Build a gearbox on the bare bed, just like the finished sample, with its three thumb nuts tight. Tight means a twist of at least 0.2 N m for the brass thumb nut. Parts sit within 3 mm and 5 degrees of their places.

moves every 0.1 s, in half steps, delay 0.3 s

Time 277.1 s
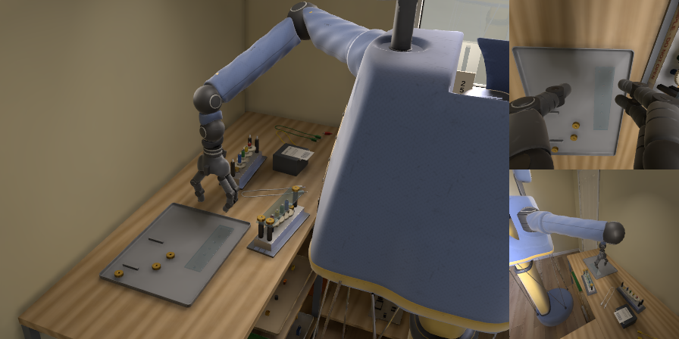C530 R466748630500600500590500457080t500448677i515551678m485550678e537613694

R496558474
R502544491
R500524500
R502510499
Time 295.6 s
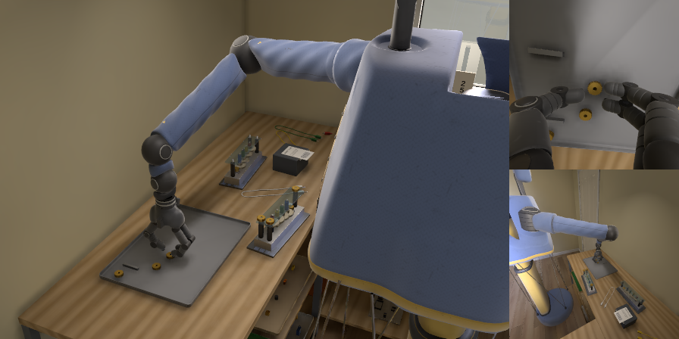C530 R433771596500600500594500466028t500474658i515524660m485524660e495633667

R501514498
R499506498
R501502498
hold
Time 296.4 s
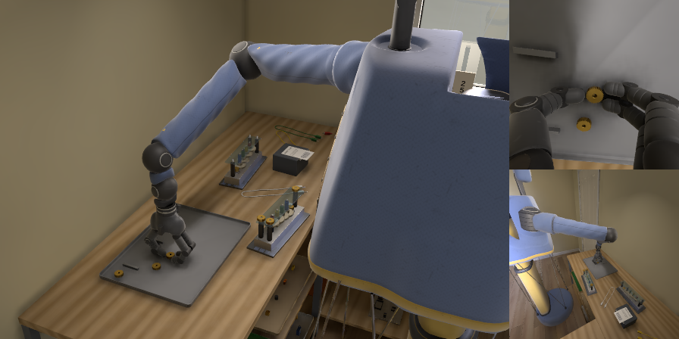C530 R433777596500600500594500466028t500474659i515524660m485524660e495636666

Ri500495500m500495500
Rt500504500i500495500m500495500
Rt500504500i500495500m500495500
Ri500495500m500495500
Rt500499500i500495500m500495500
Ri500500499m500495500
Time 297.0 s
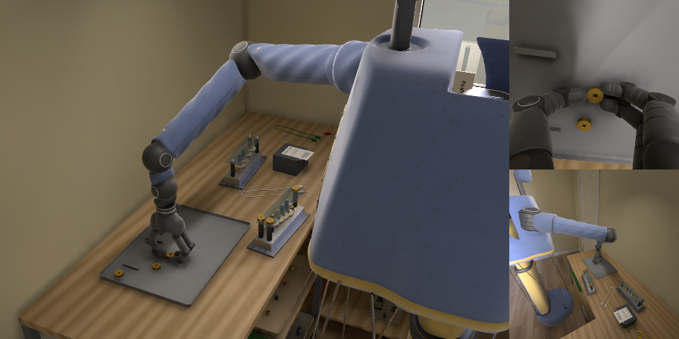C530 R433777596500600500594500466019t500478659i515519660m485519660e495636666

Rt500501499i500499499m500500499
Rt500505498i500498499m500500499
Rt500506498i500497499m500500499
Rt500504498
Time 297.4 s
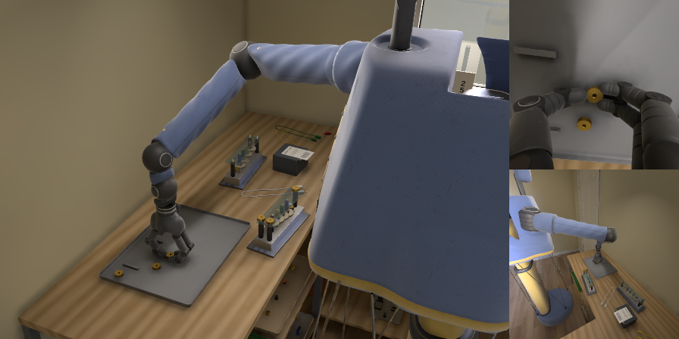C530 R433777596500600500594500466016t500477659i515517660m485514660e495636666

Ri500496499m500497499
Rt500503499
R501494498i500496498
R501476498
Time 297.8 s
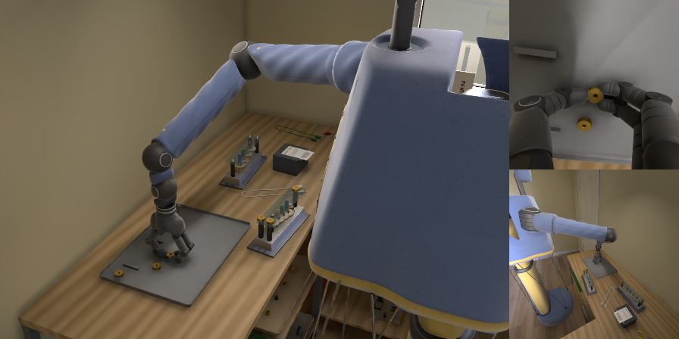C530 R433777596500600500594500466014t500480658i515517660m485516660e495636666

R501454498i500496498
R502430499t500504498
R504416505e510448518
R512418528e523444529
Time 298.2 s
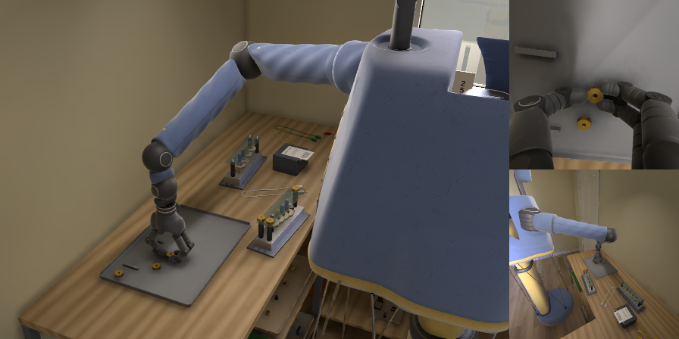C530 R434775596500600500594500466014t500479658i515517660m485515660e495635666

R522428554t500505498i500495498m500497499
R538444587
R547456609
R550470621m500496498e596470563
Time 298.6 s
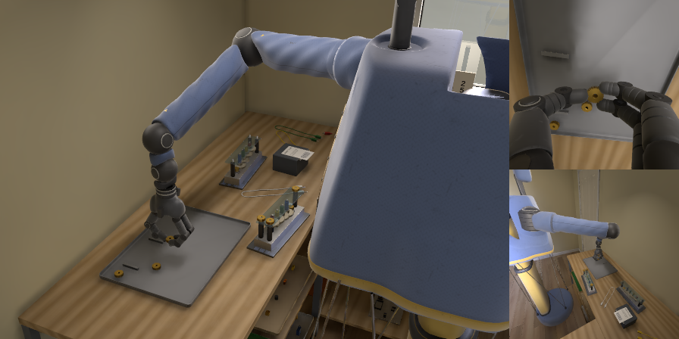C530 R434760599499600500594501466014t500479658i515517660m485515660e498625671

R550478621e596474557
R550482621e599482552
R553486622e597488546
R552484624502502499500e598484542
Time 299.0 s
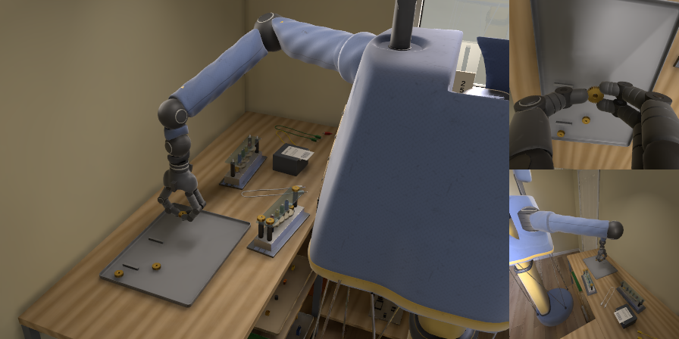C530 R444751620499600500594501466013t500480658i515517660m485515660e516617684

R551486623e596488536
R551484623e595486530
R553486622500502500500
R553484624
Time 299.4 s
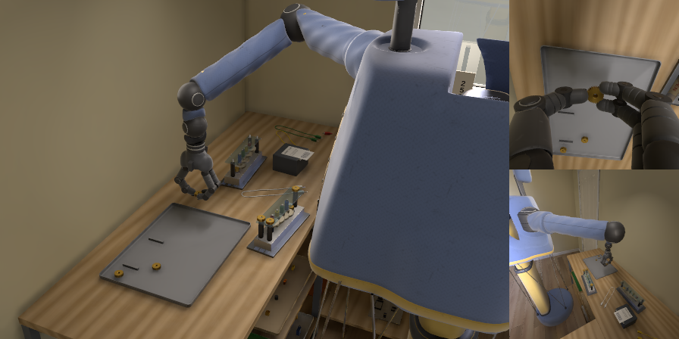C530 R456748650500600500594500465013t500480658i515517660m485515660e543612696

R553486622502502499500
R551484623e571490514
R550488621
R546492614
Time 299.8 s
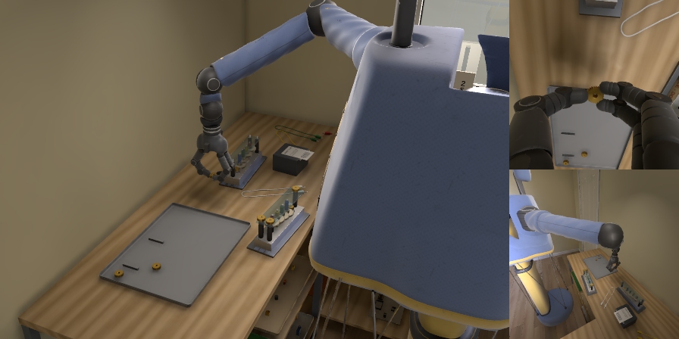C530 R467745676499600499593500464013t500480658i515517660m485515660e563610701

R541498596
R530510566
R519516536
R508510512
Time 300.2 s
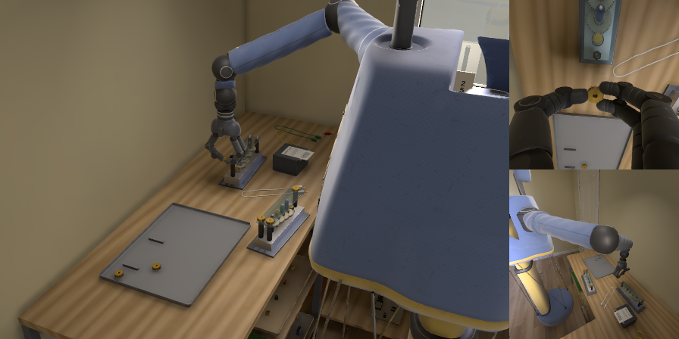C530 R475744698500600500593500464013t500480658i515517660m485515660e573609703

hold
R499496498
hold
hold
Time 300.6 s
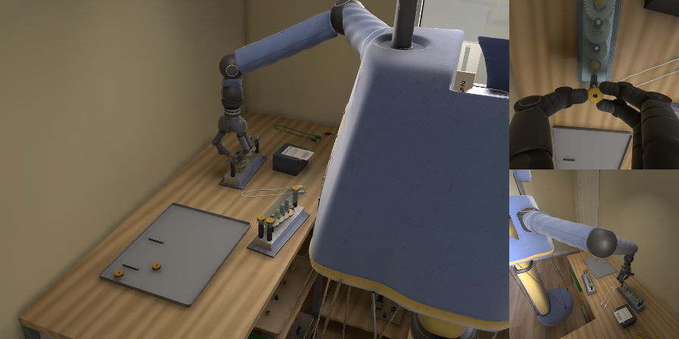C530 R480747709500600500593500464013t500480658i515517660m485515660e577611703

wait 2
R501498498
R499502498
R500506500
R500508500
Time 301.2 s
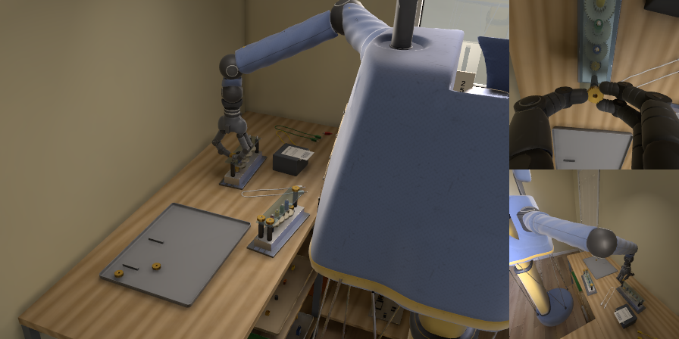C530 R480747709500600500593500464013t500480658i515517660m485515660e577611703

R501508498e487500500
R501508496
R501508496
R501506498
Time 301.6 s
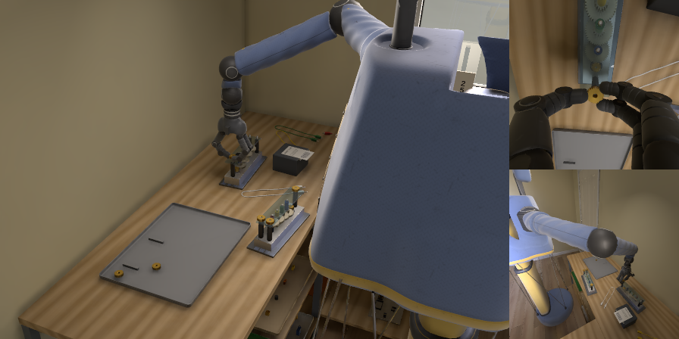C530 R480749709500600500593500464013t500480658i515517660m485515659e576611703

hold
R501496498
hold
hold
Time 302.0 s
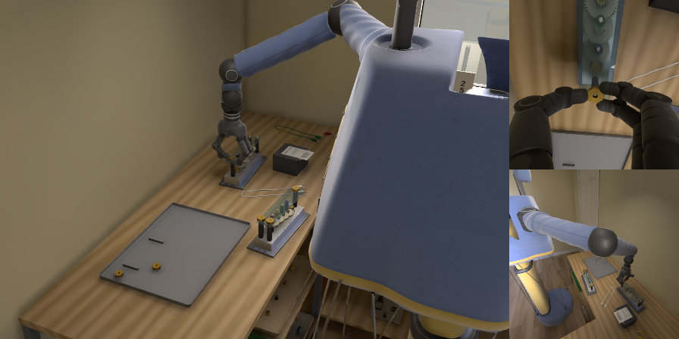C530 R480751709500600500593500464013t500480658i515517660m485515659e575611703

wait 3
Rt500503499i500496498m500498499
Rt500501500i500499500m500499500
Rt500499500i500501500m500501500
Rt500498500i500502500m500502500
Rt500496500i500503500m500504500
Rt500495500i500505500m500506500
Rt500488501i500514500m500515500
R501496498t500490501m500514500
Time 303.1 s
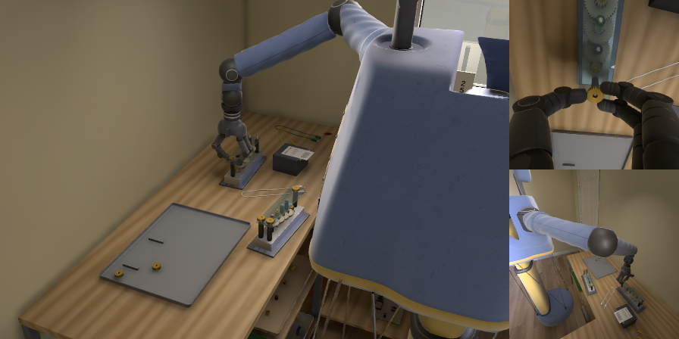C530 R480751709500600500593500464018t500477659i515519660m485517660e575611703

Ri500509500
Rt500498500m500504500
Rt500500499
hold
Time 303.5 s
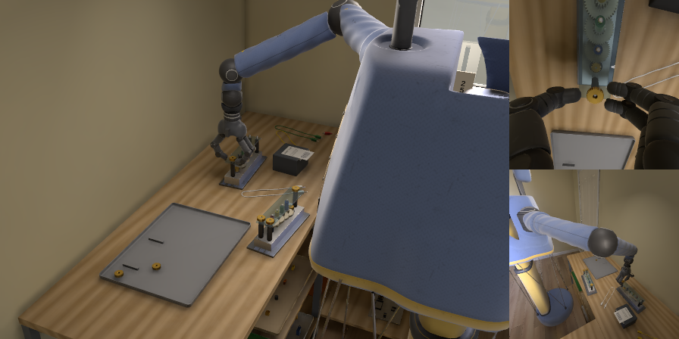C530 R480751709500600500593500464042t500466660i515531660m485531660e575611703

hold
hold
hold
R501498496
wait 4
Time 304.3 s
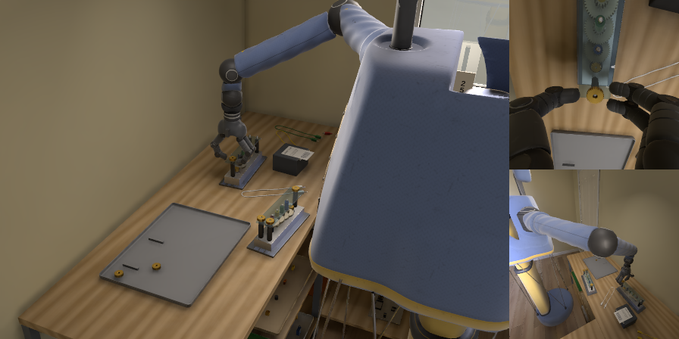C530 R480751709500600500593500464043t500466659i515532660m485532660e575611703

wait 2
R506496463
R512496434
R526496448500500500500
R537496483
R520496517
R496498535
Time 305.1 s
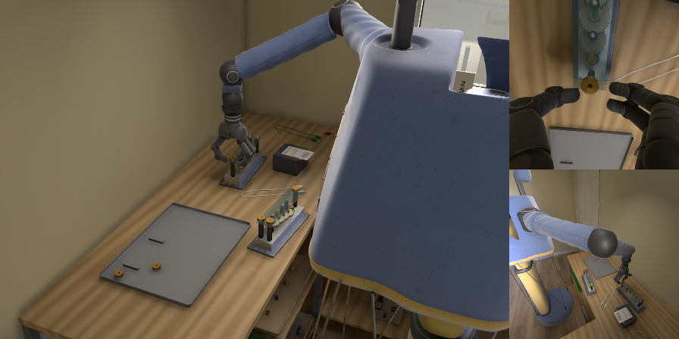C530 R481751702500600500593500464043t500466659i515532660m485532660e576612703

R490498536
R503498532499502498500
R518498526
R527496521t500503499
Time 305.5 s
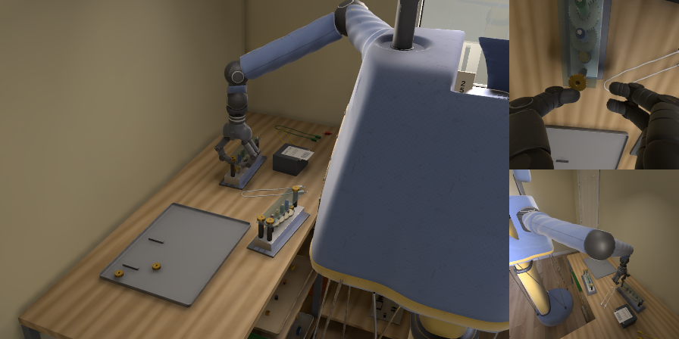C530 R483751704500600500593500464044t500465659i515532660m485532660e578612703

R537496512
R538496508t500507498e525498501
R519498513t500508498e502500501
R487496519t500508498e475500499
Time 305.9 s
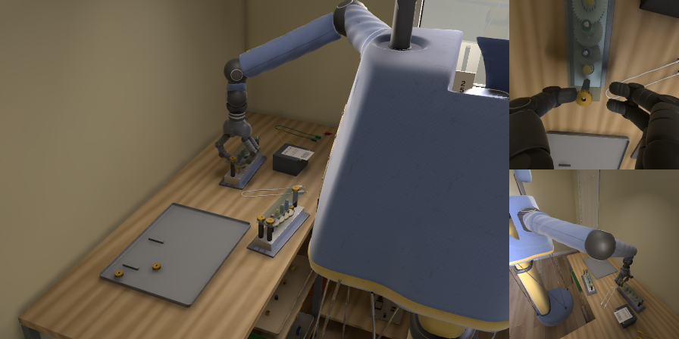C530 R486751710500600500593500463048t500462660i515532660m485532660e582612703

R451496496t500503499
R435496463t500499500
R459498433t500497501
R499496425
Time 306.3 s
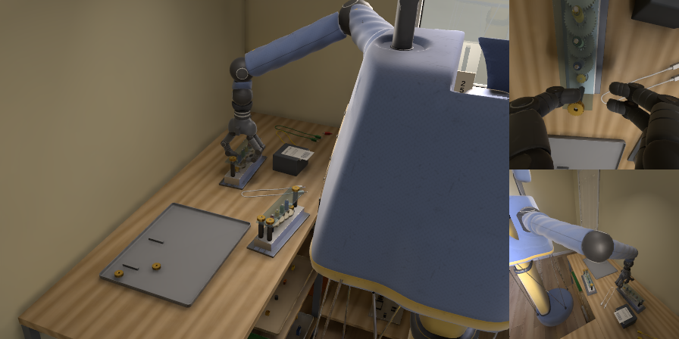C530 R488751713500600499593500463041t500468658i515532660m485532660e582611703

R533496449
R542496486
R520496519
R493498533
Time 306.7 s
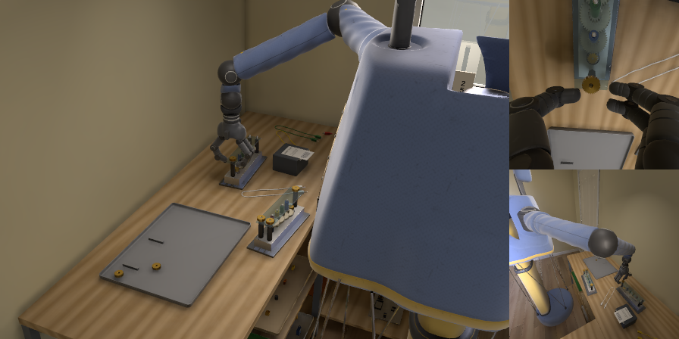C530 R481751701501600500593500463043t500467659i515532660m485532660e577612703

R488498537e481498499
R504498534e496498501
R518496526e514498498
R527496519t500502499
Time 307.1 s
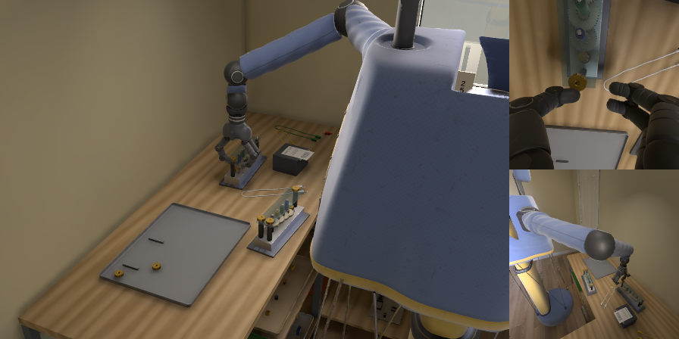C530 R483751704500600500593500464044t500466659i515532660m485532660e578612703

R537496512t500504499
R538498508t500506498
R517496514t500508498
R487496519t500508498
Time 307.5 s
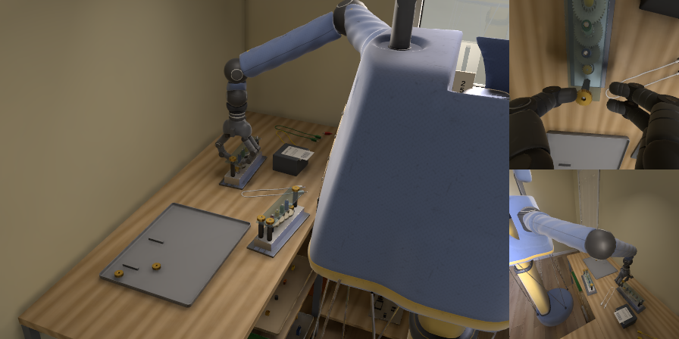C530 R486751710500600500593500463048t500462660i515532660m485532660e582611703

R451496496t500503499
R437498462t500499500
R459498433
R499496425t500498501e494500500
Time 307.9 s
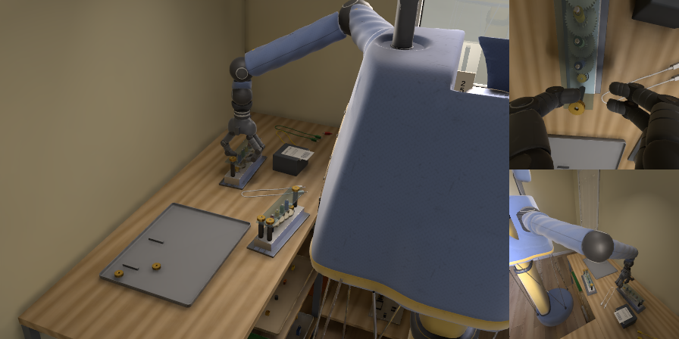C530 R487751713500600500593500463041t500469658i515532660m485532660e579612703

R531494451e525496501
R542494486
R522498517
R493500533
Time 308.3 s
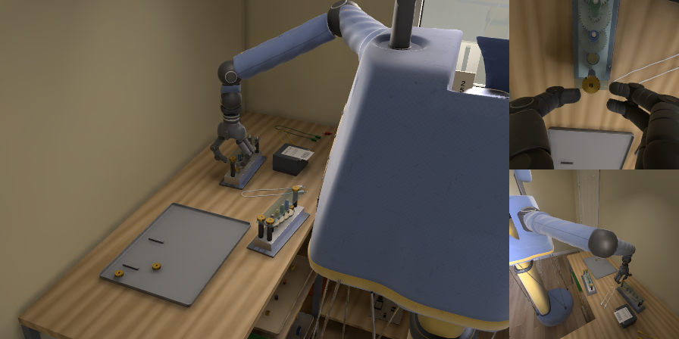C530 R480751702501600500593499463042t500467658i515532660m485532660e575612703

R488498537
R504498534
R519498528
R527496521t500502499
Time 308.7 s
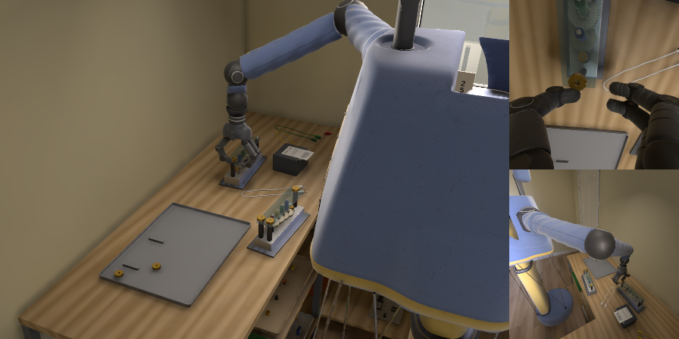C530 R483751704500600500593500464043t500466659i515532660m485532660e577612703

R537496512
R539496505t500505498
R519498513t500507498
R487496520t500508498
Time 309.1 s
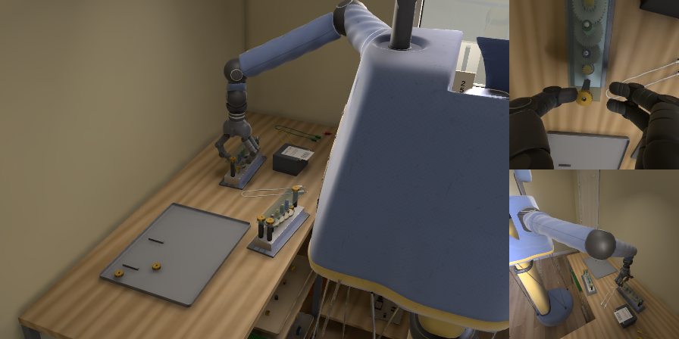C530 R486751710500600500593500463048t500462660i515532660m485532660e582612703

R453496497t500504499e447498497
R440498466t500499500
R456498465
hold
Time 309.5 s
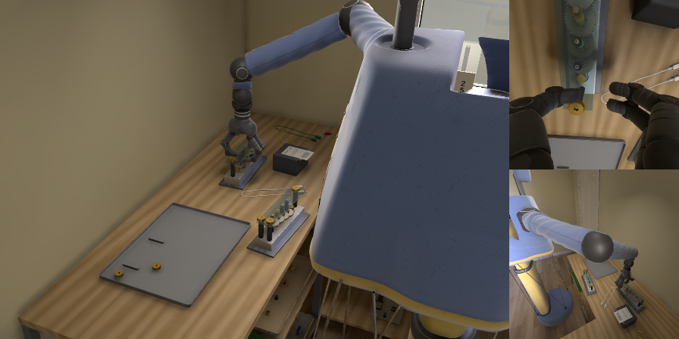C530 R487751714500600500593500463041t500468658i515532660m485532660e580612703

hold
R506494498
hold
hold
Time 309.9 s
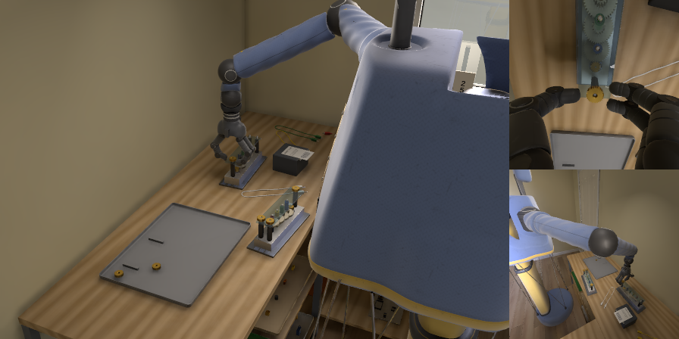C530 R480751709501600500593499463043t500467658i515532660m485532660e575612703

hold
hold
R502496464
R508496435
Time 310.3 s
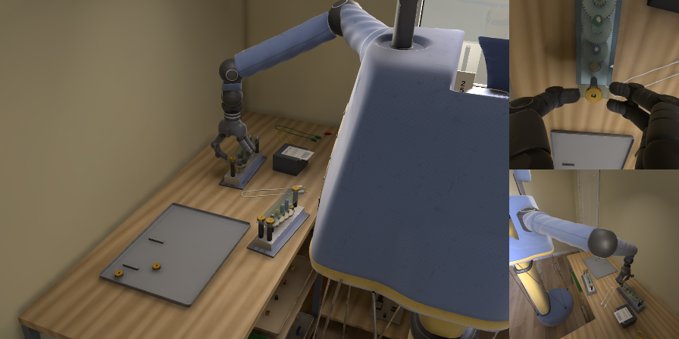C530 R480751709500600500593500463043t500467658i515532660m485532660e575611703

R522496448
R535496483
R520498517
R496498535
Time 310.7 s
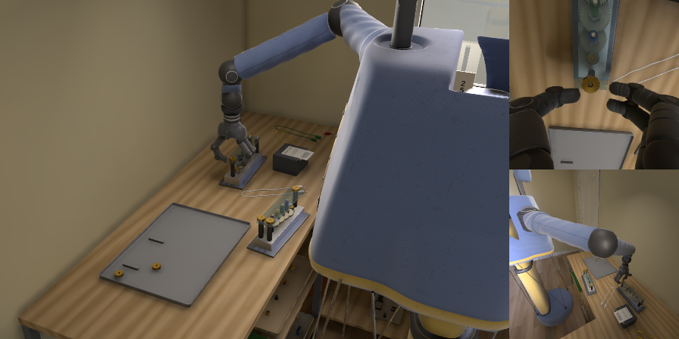C530 R481751701500600500593500463043t500467658i515532660m485532660e577612703

R489498534
R503498532
R516496526t500500501
R527496519
